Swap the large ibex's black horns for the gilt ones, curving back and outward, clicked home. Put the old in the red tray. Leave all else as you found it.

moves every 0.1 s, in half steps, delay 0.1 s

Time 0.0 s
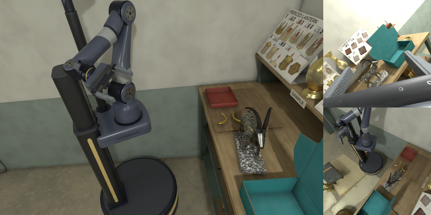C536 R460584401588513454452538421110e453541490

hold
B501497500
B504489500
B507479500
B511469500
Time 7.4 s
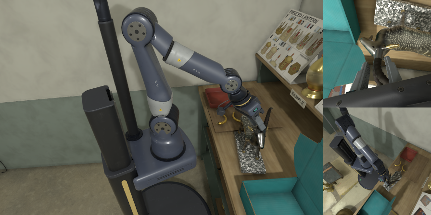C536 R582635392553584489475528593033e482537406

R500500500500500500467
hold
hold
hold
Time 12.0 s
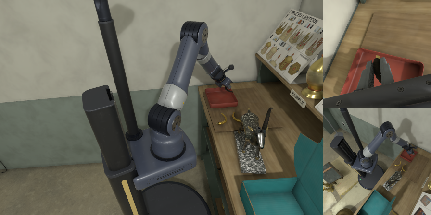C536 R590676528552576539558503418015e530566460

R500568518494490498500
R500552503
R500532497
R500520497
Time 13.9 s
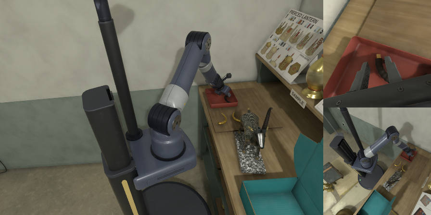C536 R591689530551576539561500421033e534575467

R492458491
R485430477503504503500
R479408456509514505500
R479400435515526507500
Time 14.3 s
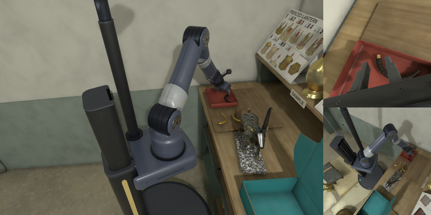C536 R588675526552576539557503418033e529564459

R480408421521538512500
R482420412523548516500
R483430408526554519500
R485438409529556519500
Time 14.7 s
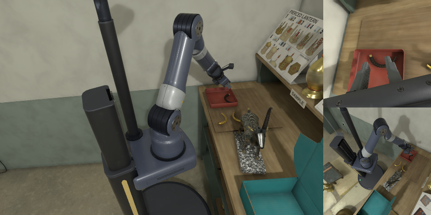C536 R584657508556576534526524406033e519549442

R484440406529558519500
R486442405530558517500
R486446405531558516500
R487448403531558516500
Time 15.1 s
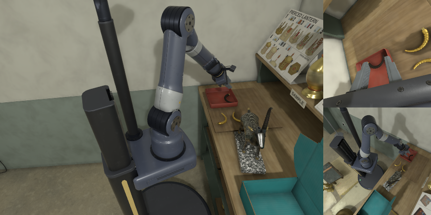C536 R581645487559576527481546413033e508540425

R489450404533556514500
R490452406534558513500
R489454404534558513500
R490458406534558510500
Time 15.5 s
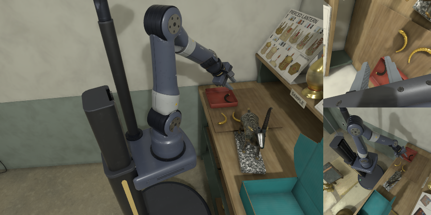C536 R578634467561576521444561443033e495537408

R492460407534558510500
R493462408535558508500
R495464410536558507500
R493466411535558505500
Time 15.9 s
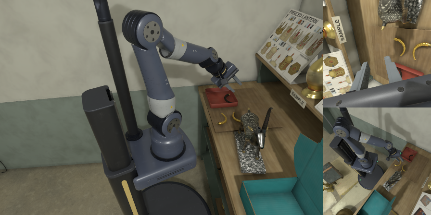C536 R576626447564576514425565490033e480538397

R495468412536560504500
R497472414536560504500
R498476415534560503500
R500478416534560503500
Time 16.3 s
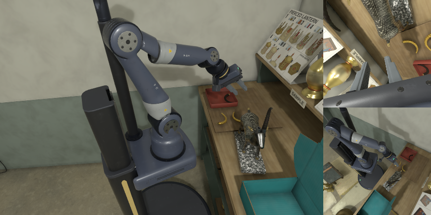C536 R575620429566575505430559541033e467541394

R500480419534560503500
R501484418534560503500
R503488419533560504500
R507496417530560504500
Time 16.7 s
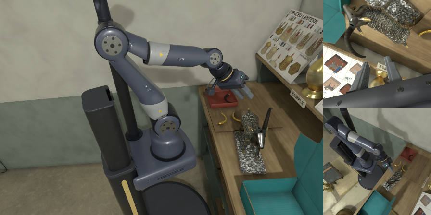C536 R575616411564577496457540581033e460543399

R511504412528560507500
R517520420522552511500
R525540435516538516500
R527546458508522515500
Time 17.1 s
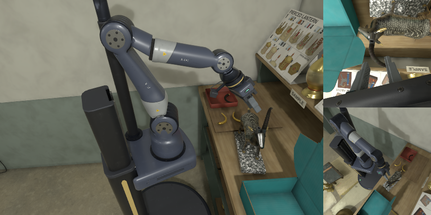C536 R579620395554583487488523597033e469540406

R522538480
R512522495499502502500
R504508498
hold
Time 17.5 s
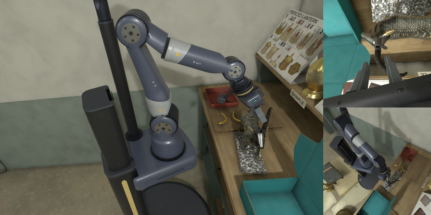C536 R582626392551585486492521597033e477538406

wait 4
R502502501
hold
hold
hold
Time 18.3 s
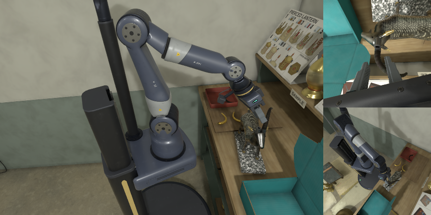C536 R582626392551585486492521597033e477538406

R507514498
R517528496
R519532495501500498500
R517526496
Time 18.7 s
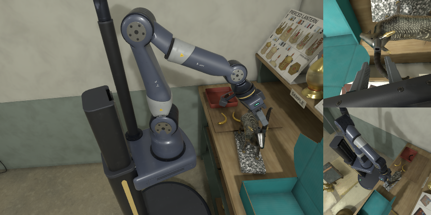C536 R584630392551585486492521597033e481537406

R511520496
R510516498
hold
hold
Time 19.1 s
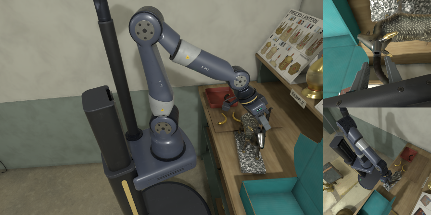C536 R587634391551585486492521597033e487537406

hold
R500500500500500500467
hold
hold
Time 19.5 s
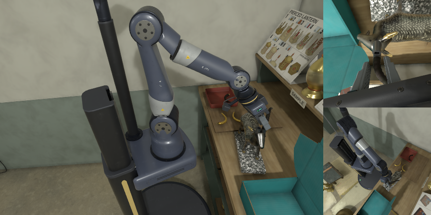C536 R587634391551585486492521597021e487537406

hold
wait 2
R498498499
R500494497
R500488497
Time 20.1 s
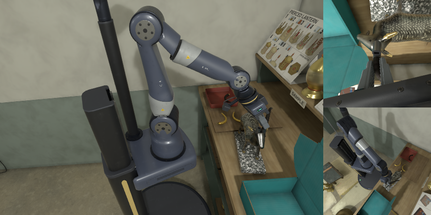C536 R587634392551585486492521597014e487537406

R498478499
R500472500
R501466498
R500472500
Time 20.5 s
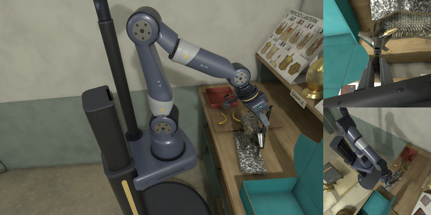C536 R587631391551585486492521597014e485537406

R500484500
hold
hold
hold
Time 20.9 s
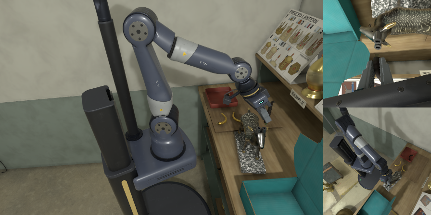C536 R587627391551585486492521597014e483537406

R499474507498494493500
R500448521492486488500
R499448548482468487500
R499464572475452489500
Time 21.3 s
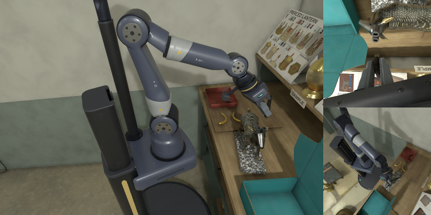C536 R587619397558580487481529594014e475538405

R497484581470444493500
R497496578464440496500
R498504574464442499500
R498510574464442499500
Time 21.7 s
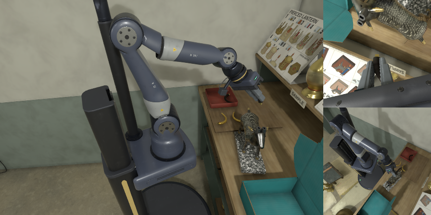C536 R586617414565575494447552567014e472539401

R495514574463442498500
R495516574463442498500
R495518574463444498500
R496520577463444498500
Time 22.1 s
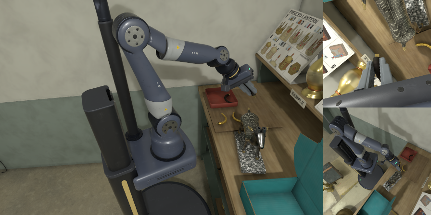C536 R585620430568574502428566521014e477538399

R496522577464444496500
R496524577464442496500
R493526577464444496500
R494528579463444495500
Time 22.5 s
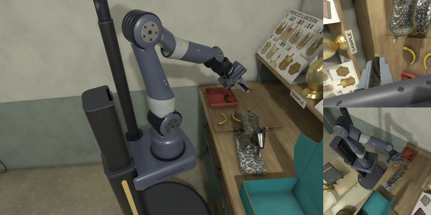C536 R584625446568573509430568477014e483537400

R494530579464444493500
R494532579464444493500
R494532579464444490500
R493534580464444490500
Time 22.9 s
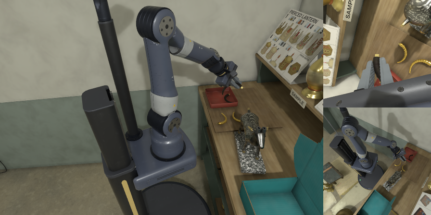C536 R582632463566573517454557432014e494537407

R493536580465444489500
R493538580465444489500
R491540579466444487500
R491542579467446486500
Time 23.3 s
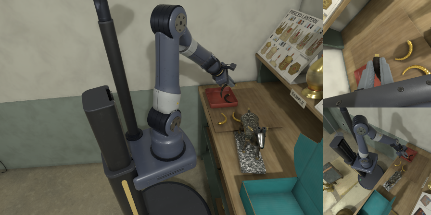C536 R580641484563573525499533406014e505539422

R493544580467446486500
R493544580467444486500
R493546577467444483500
R492548575469444482500
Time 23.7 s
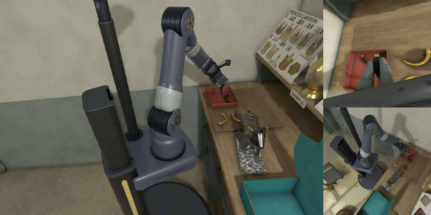C536 R579652502560573532541506409014e513545436

R492552575469444482500
R492556572470446483500
R491564573470446483500
R492572572474450484500
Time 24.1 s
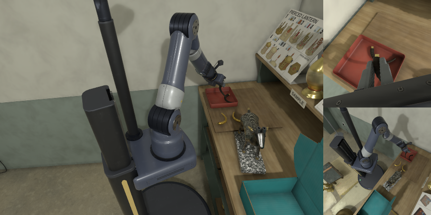C536 R577665518555574539574479436014e519554451

R494580560478462489500
R495580540484476494500
R497568519491488498500
R499550504
